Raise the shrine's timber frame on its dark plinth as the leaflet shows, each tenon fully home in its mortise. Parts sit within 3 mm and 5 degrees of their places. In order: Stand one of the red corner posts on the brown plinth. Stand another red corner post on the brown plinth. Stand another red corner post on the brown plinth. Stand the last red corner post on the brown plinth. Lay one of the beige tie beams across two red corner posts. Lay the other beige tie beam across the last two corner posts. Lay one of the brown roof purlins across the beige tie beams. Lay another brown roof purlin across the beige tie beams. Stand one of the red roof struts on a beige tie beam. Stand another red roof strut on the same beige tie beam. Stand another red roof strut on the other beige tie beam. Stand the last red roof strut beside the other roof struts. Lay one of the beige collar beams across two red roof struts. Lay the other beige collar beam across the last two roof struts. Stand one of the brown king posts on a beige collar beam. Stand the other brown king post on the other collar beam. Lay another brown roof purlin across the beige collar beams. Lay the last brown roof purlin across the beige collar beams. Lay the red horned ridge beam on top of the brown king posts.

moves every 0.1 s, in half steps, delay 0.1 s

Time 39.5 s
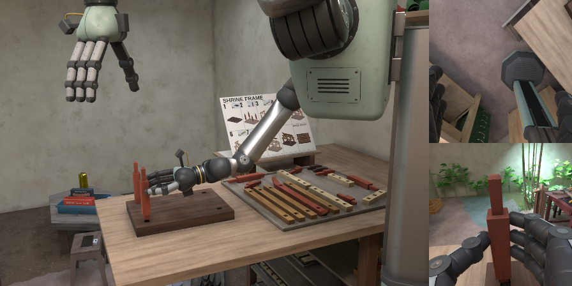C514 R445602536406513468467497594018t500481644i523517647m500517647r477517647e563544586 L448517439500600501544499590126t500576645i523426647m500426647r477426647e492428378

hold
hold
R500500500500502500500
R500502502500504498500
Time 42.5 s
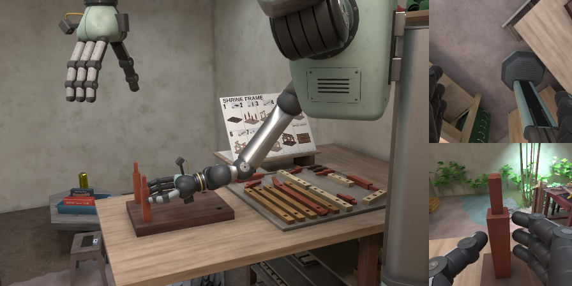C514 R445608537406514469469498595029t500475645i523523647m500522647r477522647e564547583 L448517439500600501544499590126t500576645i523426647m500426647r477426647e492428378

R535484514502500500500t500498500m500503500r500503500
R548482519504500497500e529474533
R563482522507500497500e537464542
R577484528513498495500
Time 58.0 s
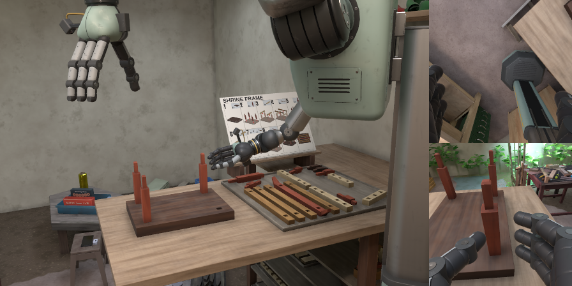C514 R498603603411536471467496594033t500473644i523524646m500524646r477525646e606516605 L449517440500600501544500590126t500576645i523426647m500426647r477426647e492428378

R535492542521498449500t500500501i500501500m500500501r500499500
R537494544524498443500t500503500i500499500m500498500r500498500
R537496546524498436500t500499501i500500501m500501500r500501500
R535498544526496434500r500501500
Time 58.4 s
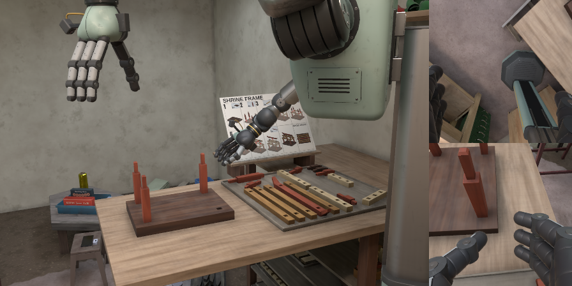C514 R506604613434572480465494593030t500475645i523524646m500523647r477523646e610503607 L449517440500600501544500590126t500576645i523426647m500426647r477426647e492428378

R533502545526496434500m500501500
R531504545524496436500
R529504545523496439500e400498511
R528506541522496443500
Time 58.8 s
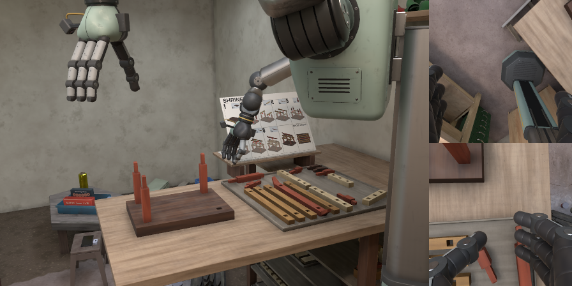C514 R514606624475597494460495591032t500475645i523524647m500524647r477524646e596501609 L449517440500600501544500590126t500576645i523426647m500426647r477426647e492428378

R526508540519498452500
R527512536514498459500
R524514532512498467500
R521520526508500478500
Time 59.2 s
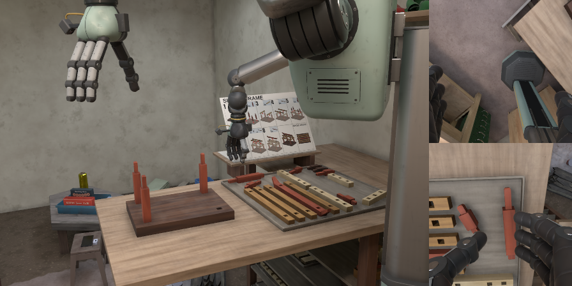C514 R521608633505600505457498590032t500475645i523524647m500524647r477524646e579503609 L449517440500600501544500590126t500576645i523426647m500426647r477426647e493428378

R518526521506500489500
R512530512
R505520505
R502508500500500500500
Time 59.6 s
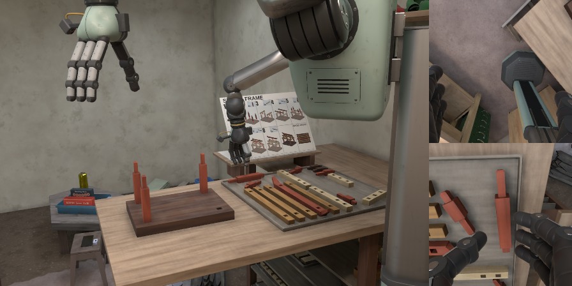C514 R523614637511599507457498590032t500475645i523524647m500524647r477524646e574505608 L449517440500600501544500590126t500576645i523426647m500426647r477426647e493428378

hold
hold
R502500498
R502514500
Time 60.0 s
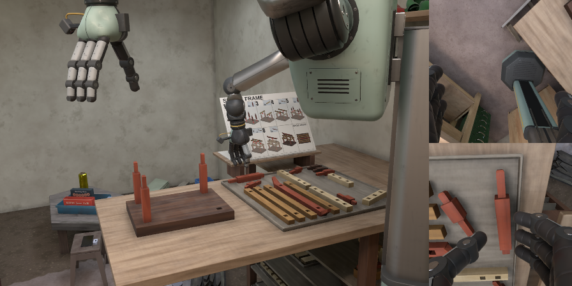C514 R523614636511599507457498590032t500475645i523524647m500524647r477524646e574506607 L449517440500600501544499590126t500576645i523426647m500426647r477426647e493428378

R504530501500500498500
R504538499
R502540498
R502534498
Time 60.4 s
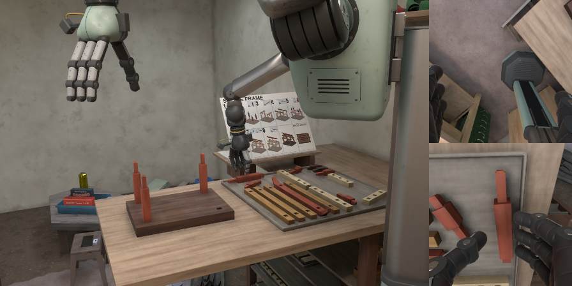C514 R524621637512599506457499590032t500475645i523524647m500524647r477524646e571509606 L449517440500600501544500590126t500576645i523426647m500426647r477426647e493428378

R502528498
R502520498
R504514497
R503506493
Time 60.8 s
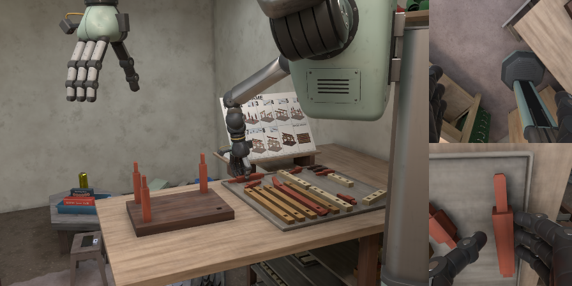C514 R524628637512599506457499590032t500475645i523524647m500524647r477524646e569514604 L449517440500600501544500590126t500576645i523426647m500426647r477426647e493428378

R506500489
R508498488
R506498489
hold
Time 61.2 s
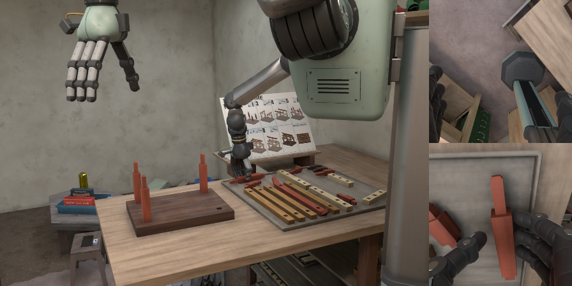C514 R525628635512599507457499590032t500475645i523524647m500524647r477524646e570513605 L449517440500600501544499590126t500576645i523426647m500426647r477426647e493428378

R502496500
R500496502
R498500502e483498497
R500504500
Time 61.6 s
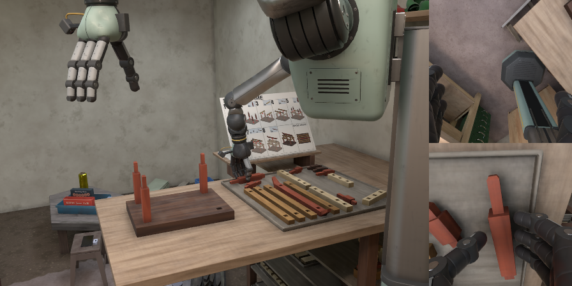C514 R525628635512599507457499590032t500475645i523524647m500524647r477524646e569513605 L449517440500600501544500590126t500576645i523426647m500426647r477426647e493428378

R500506498
R502504498
hold
hold
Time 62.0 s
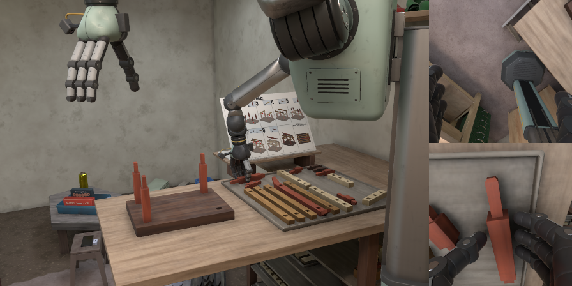C514 R524629635512599507457499590032t500475645i523524647m500524647r477524646e569513604 L449517440500600501544500590126t500576645i523426647m500426647r477426647e493428378

Rt500504500i500496500m500497500r500497500
Rt500506500i500494500m500495500r500493500
Ri500494500m500495500r500495500
Rt500506500i500494500m500495500r500495500
Rt500501500i500495500m500495500r500499500
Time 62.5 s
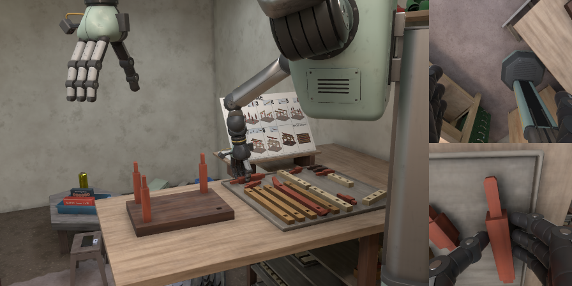C514 R524629635512599507457499590023t500479645i523519647m500520647r477520647e569513604 L449517440500600501544499590126t500576645i523426647m500426647r477426647e493428378

Rt500502500i500499500m500499500
Rt500510496i500496498m500497498r500495498
Rt500517493i500492497m500493497r500491497
Rt500519492i500491496m500492497r500490497
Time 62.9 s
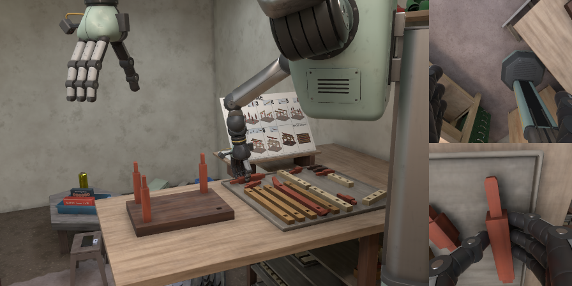C514 R524629635512599507457499590020t500480645i523517647m500518646r477519647e569513604 L449517440500600501544500590126t500576645i523426647m500426647r477426647e493428378

Rt500517493i500491497
R502498498m500491497
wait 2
R501482496
R501466494
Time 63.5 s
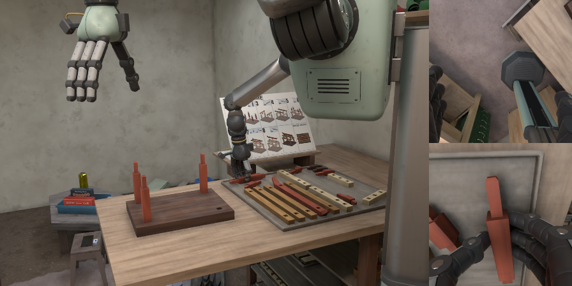C514 R524628635512599507457499590019t500481645i523517647m500518646r477519647e569513605 L449517440500600501544500590126t500576645i523426647m500426647r477426647e493428378

R498450488497500507500
R498442478494500513500
R493438465492502522500
R491440451489504529500
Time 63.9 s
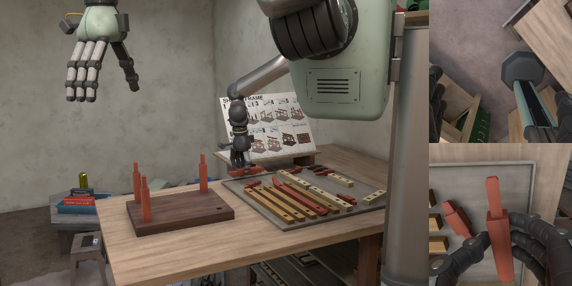C514 R523618632505600504457498590019t500481645i523517647m500518646r477519647e577508607 L448517440500600501544499590126t500576645i523426647m500426647r477426647e493428378

R489448443488504533500
R489458441486502533500
R487468441486502533500
R485474444486504535500
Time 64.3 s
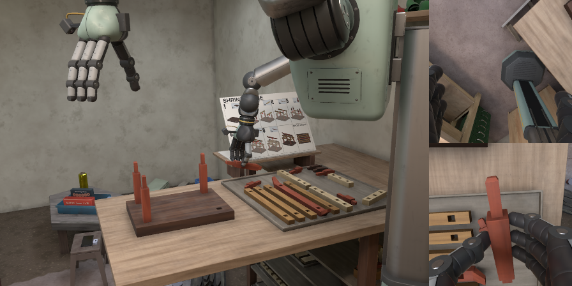C514 R520607618478597495460496591019t500481645i523517647m500518646r477519647e600502609 L449517440500600501544499590126t500576645i523426647m500426647r477426647e492428378

R487478445484504536500
R489480445484502536500
R489482445484502536500
R490484447484502534500
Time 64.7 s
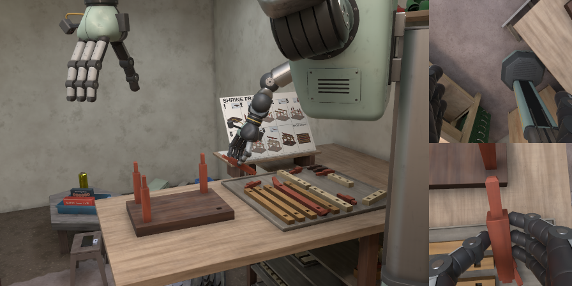C514 R516603606453587485463496593019t500481645i523517647m500518646r477519647e613499607 L449517440500600501544499590126t500576645i523426647m500426647r477426647e492428378

R488486447484504534500
R488488447486504535500
R487490445486502535500
R489492445484502536500
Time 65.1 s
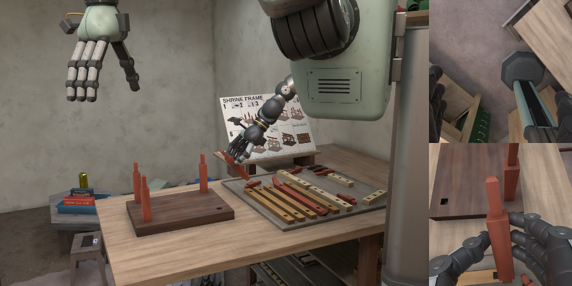C514 R513599595433570477466497594019t500481645i523517647m500518646r477519647e619499605 L449517440500600501544499590126t500576645i523426647m500426647r477426647e492428378

R487490445484502536500
R487492441484500534500
R486492438484500534500
R484492436484502534500e468536504
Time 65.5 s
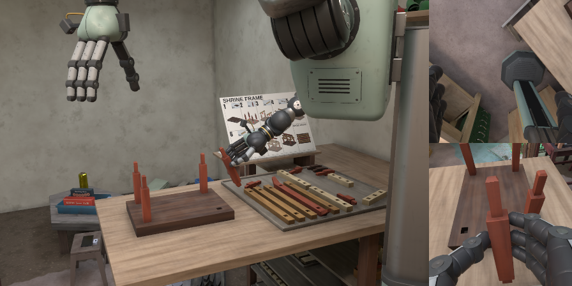C514 R509597582417548471466500594019t500481645i523517647m500518646r477519647e617503605 L449517440500600501544500590126t500576645i523426647m500426647r477426647e492428378

R483494432484502536500
R478494429486502535500
R481502424485500529500
R480506426489500527500
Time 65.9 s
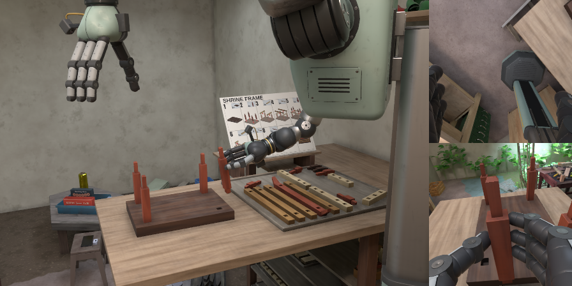C514 R505596569409526467467502594019t500481645i523517647m500518646r477519647e611512605 L449517440500600501544500590126t500576645i523426647m500426647r477426647e492427378

R484516440494502520500
R490524457496502509500
R494524477497500505500
R498520490
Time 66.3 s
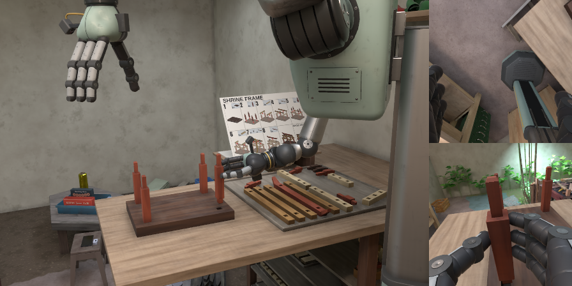C514 R501601558407513467467504594019t500481645i523517647m500518646r477519647e603527601 L449517439500600501544499590126t500576645i523426647m500426647r477426647e492427378

R501512496
hold
hold
hold
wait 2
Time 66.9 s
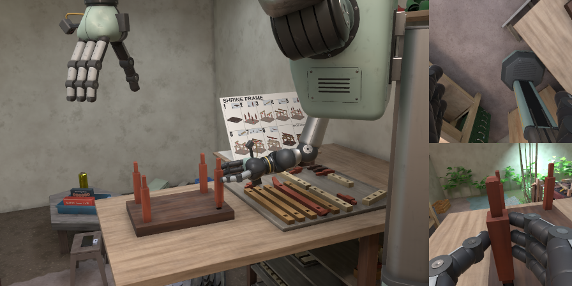C514 R501602557407512467467504594019t500481645i523517647m500518646r477519647e602529600 L449517440500600501544499590126t500576645i523426647m500426647r477426647e492427378

R502498502
hold
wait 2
R500500498502500498500
R497500496502502498500
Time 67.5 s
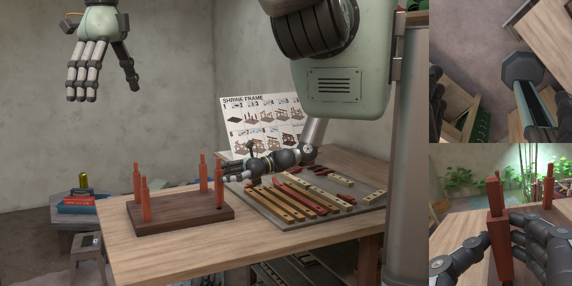C514 R501603558407513467467504594019t500481645i523517647m500518646r477519647e602528600 L449517440500600501544499590126t500576645i523426647m500426647r477426647e492427378

R499502496502504498500
R501506496
R502508498
R500510500
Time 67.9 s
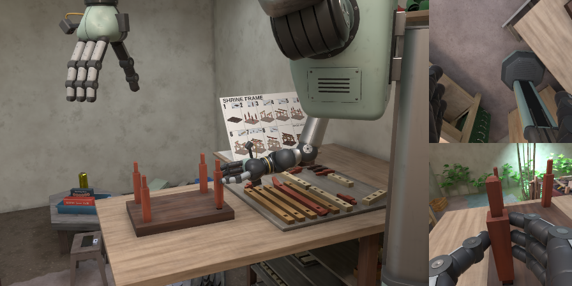C514 R501604557406515468469503595019t500481645i523517647m500518646r477519647e602529600 L449517440500600501544499590126t500576645i523426647m500426647r477426647e492427378

R502510500e487506498
R502508498
R500508498
R502510498
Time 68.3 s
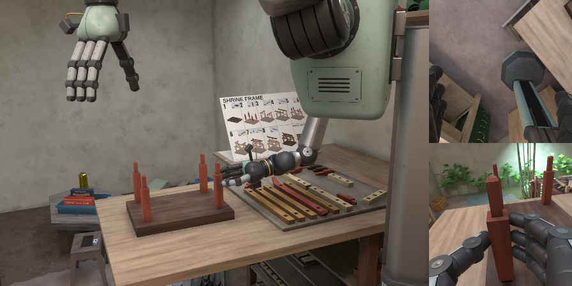C514 R501606557406515468468503595019t500481645i523517647m500518646r477519647e600531599 L449517440500600501544499590126t500576645i523426647m500426647r477426647e492427378

R504508497
R502508498
R502506498
hold
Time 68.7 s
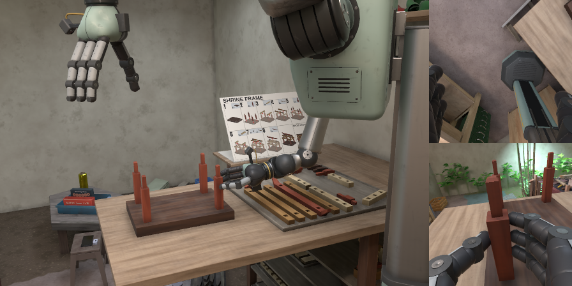C514 R501608557406514468469503595019t500481645i523517647m500518646r477519647e599533599 L449517440500600501544499590126t500576645i523426647m500426647r477426647e492427378

R502502500t500515494i500490496
hold
hold
R502498500
hold
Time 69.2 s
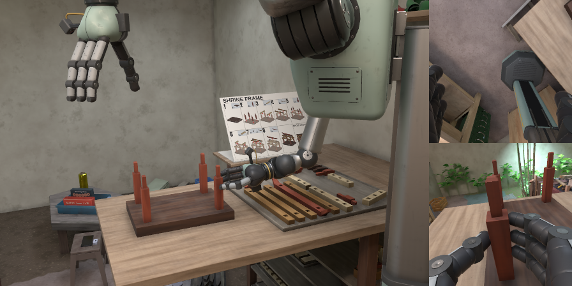C514 R501608557406514468469503595019t500481645i523517646m500518646r477519646e599533599 L449517439500600501544499590126t500576645i523426647m500426647r477426647e492427378

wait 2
Rt500510497i500494498m500495499r500494498
Rt500502500i500499500m500499500r500499500
Rt500499500i500501500m500501500r500501500
hold
Rt500499500i500501500m500501500r500501500
